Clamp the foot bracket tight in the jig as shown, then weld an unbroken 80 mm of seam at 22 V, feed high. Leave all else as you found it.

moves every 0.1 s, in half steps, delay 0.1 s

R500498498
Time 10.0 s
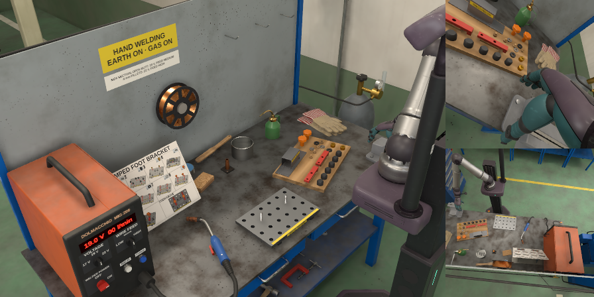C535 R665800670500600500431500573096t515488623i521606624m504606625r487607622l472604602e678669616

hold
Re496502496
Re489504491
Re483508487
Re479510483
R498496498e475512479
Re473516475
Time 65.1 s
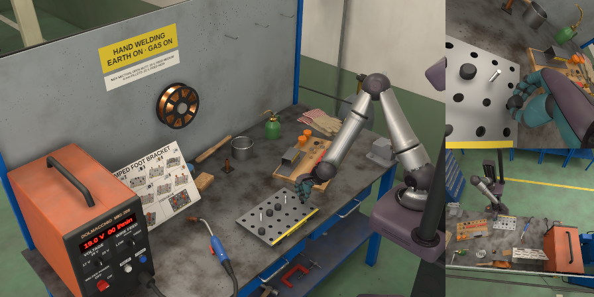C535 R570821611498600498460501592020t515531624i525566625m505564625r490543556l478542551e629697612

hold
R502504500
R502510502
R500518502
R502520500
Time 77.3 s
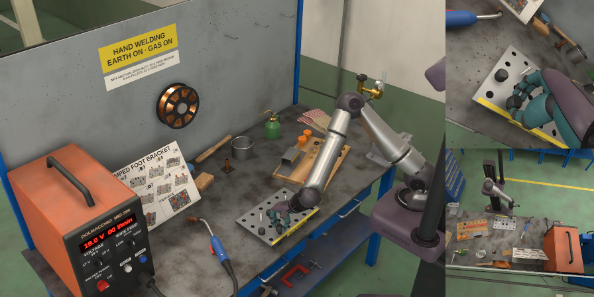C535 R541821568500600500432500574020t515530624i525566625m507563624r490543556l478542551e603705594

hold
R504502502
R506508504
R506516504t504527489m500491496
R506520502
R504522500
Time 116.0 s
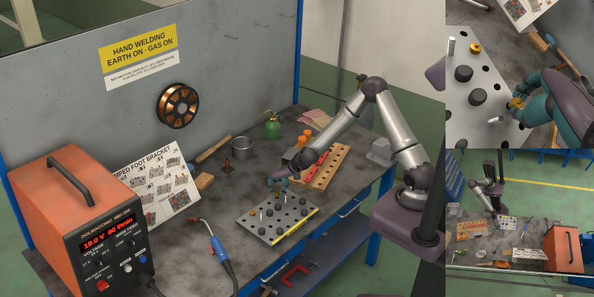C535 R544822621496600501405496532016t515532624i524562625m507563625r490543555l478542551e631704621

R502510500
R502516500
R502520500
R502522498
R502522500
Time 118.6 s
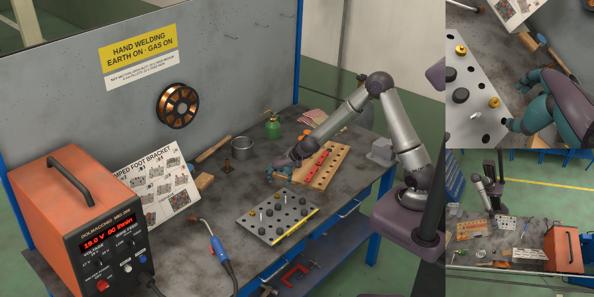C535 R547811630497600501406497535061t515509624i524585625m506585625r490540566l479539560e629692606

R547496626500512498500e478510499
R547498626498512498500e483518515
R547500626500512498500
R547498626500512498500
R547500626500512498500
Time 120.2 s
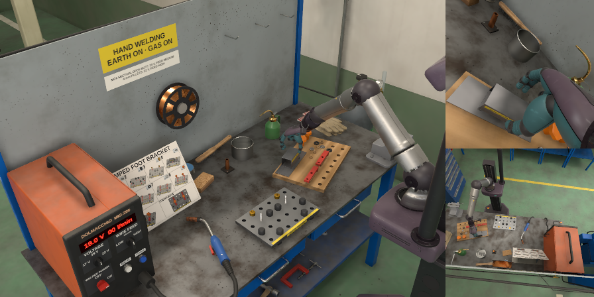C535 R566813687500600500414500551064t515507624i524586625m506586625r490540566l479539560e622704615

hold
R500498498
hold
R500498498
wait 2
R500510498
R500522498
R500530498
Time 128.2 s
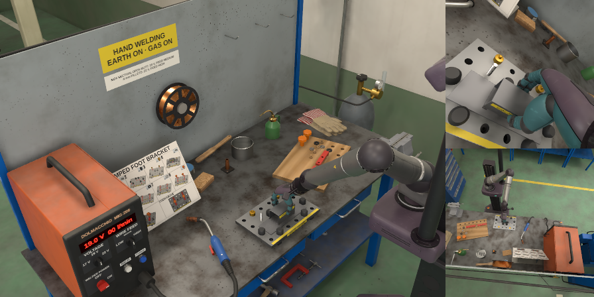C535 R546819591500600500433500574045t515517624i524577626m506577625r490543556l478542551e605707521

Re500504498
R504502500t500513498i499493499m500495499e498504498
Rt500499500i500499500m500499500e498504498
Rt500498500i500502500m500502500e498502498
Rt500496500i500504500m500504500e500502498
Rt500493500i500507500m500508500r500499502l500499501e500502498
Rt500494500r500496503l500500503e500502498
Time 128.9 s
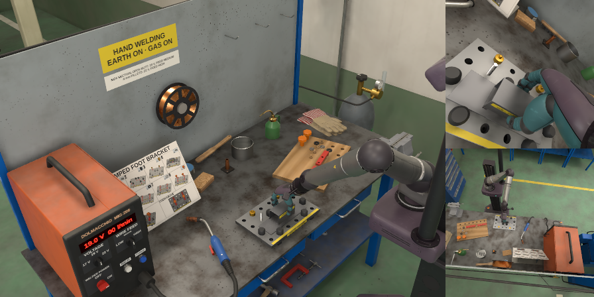C535 R546820591500600500433500574050t515514624i524579626m507580626r490543556l478542551e604707521

Rt500497500i500502500m500502500r500499505l500499503e500502498
Rr500499503l501498506e500502498
R504490500t500501500m500498500r500501505e505502490
R504472500e515504475
R509454510t500512500i499489500m500488500r500499505l500500502e521492481
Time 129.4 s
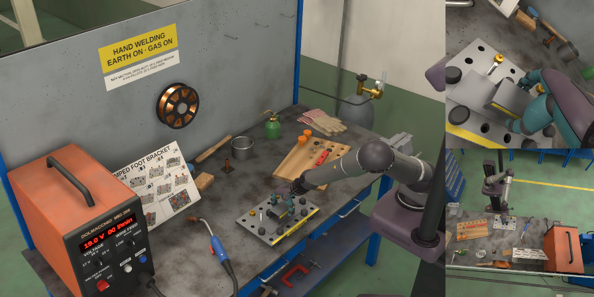C535 R546819591500600500433500574060t515509624i524584626m507584626r490541562l479539557e605707521

R517444525500498500500m500488500r500499503e524474501
R528452545500496498500t500502500i500497500m500499500e518452541
R539470560502492498500t500508499i500496499m500495499r500500499
R544486570502490498500t500509499i500495499m500494499r500501498l501500498e512428618
R550494581502488498500t500504500i500496500m500496500r499500500l501500500e499456594
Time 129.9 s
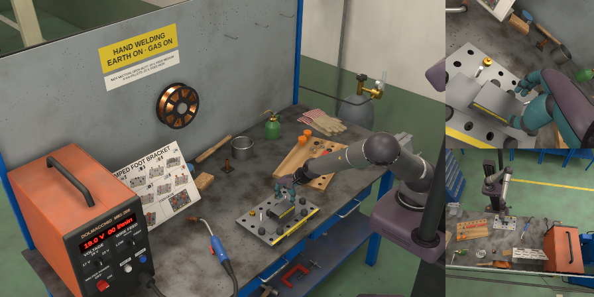C535 R550810597501600500431500573042t515519624i524575626m507576626r490540566l478539559e609700526

R559496593502488498500t501508498i500494499m499495498r499500500
R563496601504486498500t500497500i500501500m500501500r500500501
R566498605504484498500l500500501
R566498607504484498500
R568498609504486500500
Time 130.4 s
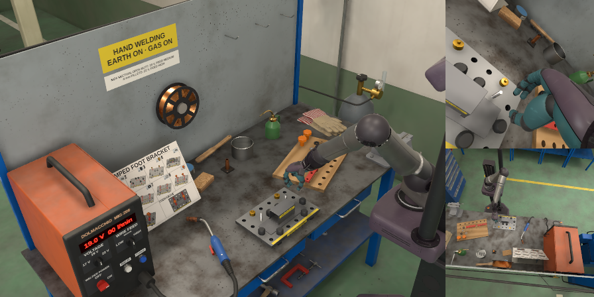C535 R561810617502600502425500566031t515524624i524571625m506570625r490540566l479539559e605696541

R568498607504486500500e460526574
R568498607504486498500e462528582
R566502607504484498500e465530590
R566506607504484498500e469532600
R561522593502486498500e471540598
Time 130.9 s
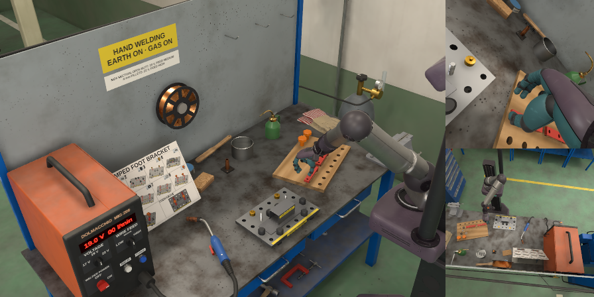C535 R575810640503600505418500557034t515523624i523572625m507571625r490540566l479539560e596702557

R550540574502490498500
R533552548
R519552527
R509538512
hold
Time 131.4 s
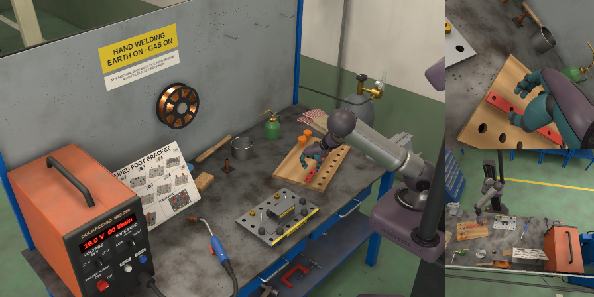C535 R585818655504600507414500551034t515523624i523572625m507571625r490540566l479539560e591711575

hold
hold
hold
hold
R502512498
R502526498
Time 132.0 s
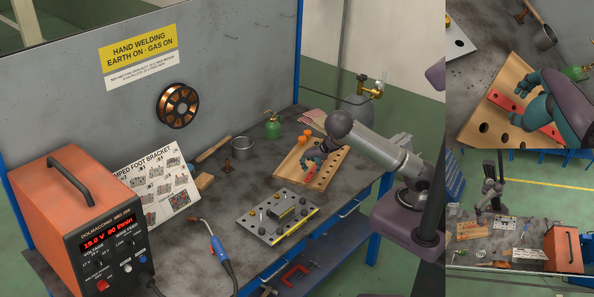C535 R585821656504600507414500551034t515523624i523572625m507571625r490540566l479539560e590713576

R502536498
R502536500
R502526500
Re490516503
hold
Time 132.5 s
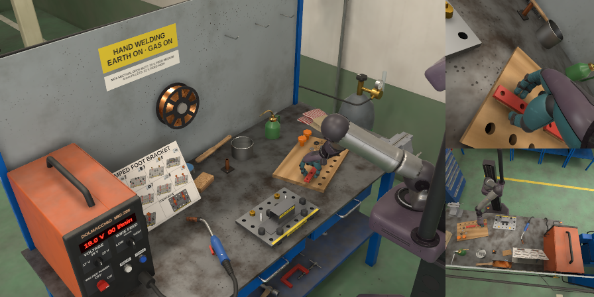C535 R585827655504600507414500551034t515523624i523572625m507571625r490540566l479539560e587717578

Rt500505500i500495500m500495500
Rt500511500i500489500m500488500
Rt500511500i500488500m500488500
Rt500502500i500498500m499500500
Rt501511496i499497498m499496497r500500499l500500499
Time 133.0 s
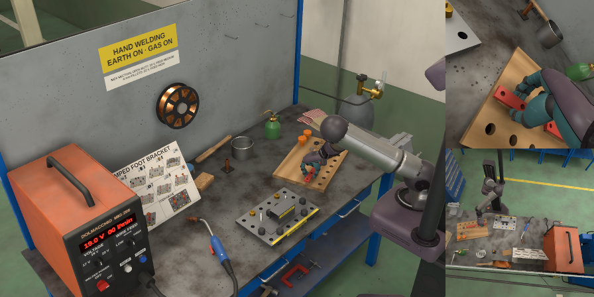C535 R584827655504600507414500551021t515528625i524564626m507564626r490540566l479539560e587718578

Rt503524491i498490496m499490494r500500497l500500497
Rt504531486i498485494m499484492l501500497
Rt503529487r500500497
Rt503530487i498482494m499483493r500500497l501501498
Rl501500498
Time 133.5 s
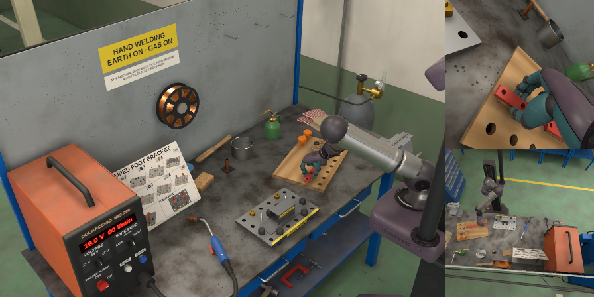C535 R585828655504600507414500551018t516531623i524564625m505564625r490540562l479539557e587718578

Rr500500497l500500498
Rt503531487i497483494l500500498
Rr500501497l500500498
Re511486511
Rr500501498l500501498e530464529
Re548444544
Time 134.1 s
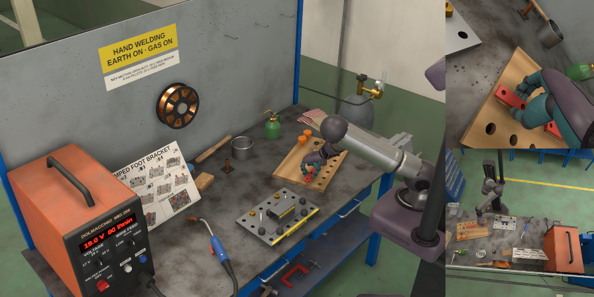C535 R585828655504600507414500551018t515531624i523564625m505563625r490541558l479540553e587718578

Re559438553
Rr499501499l500501499e563442555
Re565448555
Re567454555
R502492500e562460543
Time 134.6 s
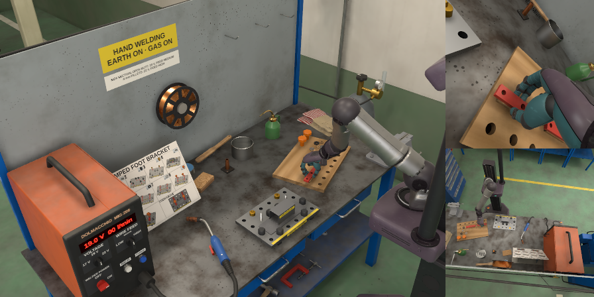C535 R585828655504600507414500551018t515531624i523564625m505563625r490542556l478541551e599706589

R502476500
R502456500
R502434498t502531487r500501499
R498420494500502500500
R485414481500508502500
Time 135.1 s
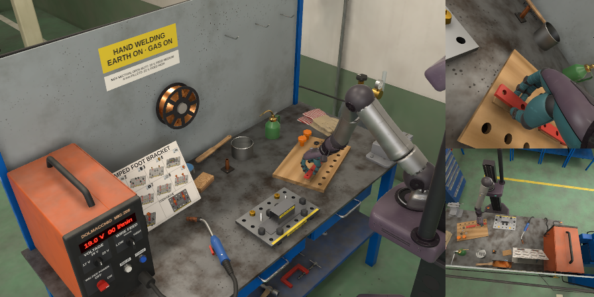C535 R585822656504600507414500551018t515531624i523564625m505563625r490542556l478542551e610697592

R474424469500516500500
R466446460500530500500
R460470456500540500500
R453486450500544500500
R449494445500546500500
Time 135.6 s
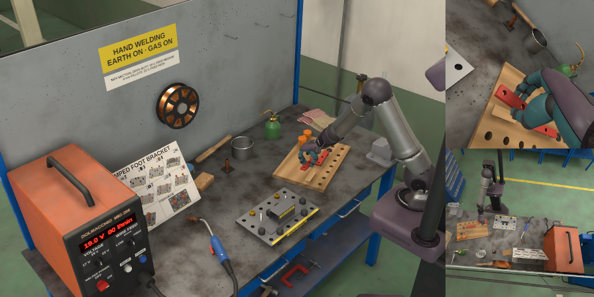C535 R579808650505600506423500564018t515531624i523564625m505564625r490543556l478542551e619686582

R447496443500546500500
R447496439500548500500
R449498439500548500500
R449498439500546500500
R447498441500546500500
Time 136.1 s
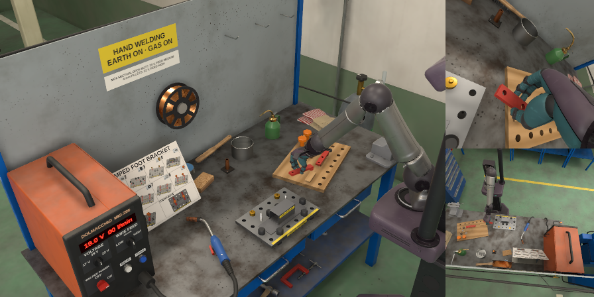C535 R567807637506600504450500587018t515531624i523564625m505564625r490543556l478542551e615686570

R447498441500546500500e473516477
R447498441500546500500
R449498441500546500500
R447498441500546500500
R447498441498546500500t502531487m501483492e456534470
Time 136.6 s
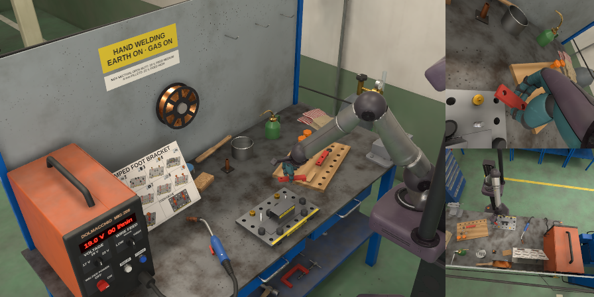C535 R555808625507600501483500598018t515531624i523564625m505564625r490543556l478542551e609690564

R447498441498546500500
R449496441498546500500
R449496441500548500500
R447496441500548500500
R447498441500546500500
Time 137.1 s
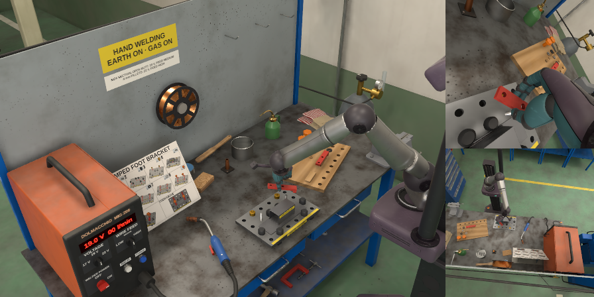C535 R543807612506600498518501598018t513531624i523563625m508564626r490543556l478542551e600698558

R447498441498546500500
R449498441498546500500
R451498442498546500500
R453502446500546500500t505531487
R457506452500544500500
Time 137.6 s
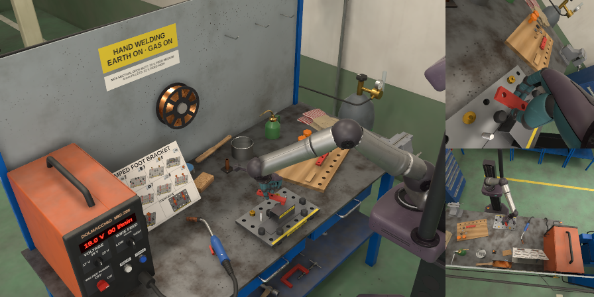C535 R531807599505600496551501586018t513531624i523563625m508564626r490543556l478542551e590710555

R464514458498538500500
R472522465498528500500
R481532475
R489532485t506532486i498485494
R496522494
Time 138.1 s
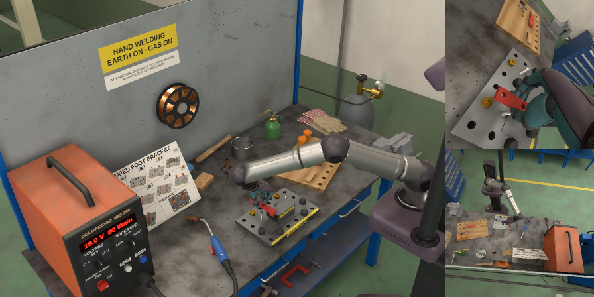C535 R523812590504600494571501570018t513530624i523563625m508564625r490543556l478542551e582724556

R500508498
hold
hold
R502496500498504496500
R502496502496506494500
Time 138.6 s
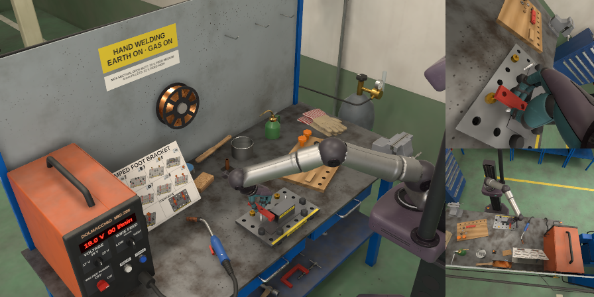C535 R522815589504600494572501570018t514530624i524563625m508564625r490543556l478542551e581726556

R500498504493508490500
R500498504491510490500
R500498502491510490500
R500498502494508492500
R502498502496504494500
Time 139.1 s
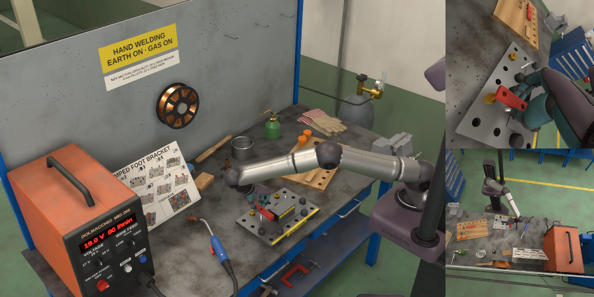C535 R521815589510599489576499565018t514530624i524563625m508564625r490543556l478542551e579732559

hold
Rt506532486m497482491
R504496500
hold
hold
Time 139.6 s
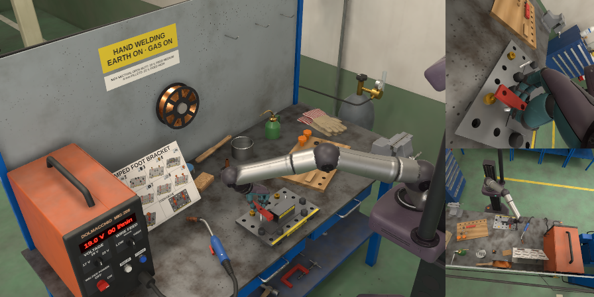C535 R521815589512598487577499564018t516530624i523563625m506563625r490543556l478542551e578735561

R504498500498496502500
R504500498498490504500
R504502498498488504500t503532486m500485492
R504504498500490504500
R504506500500494502500
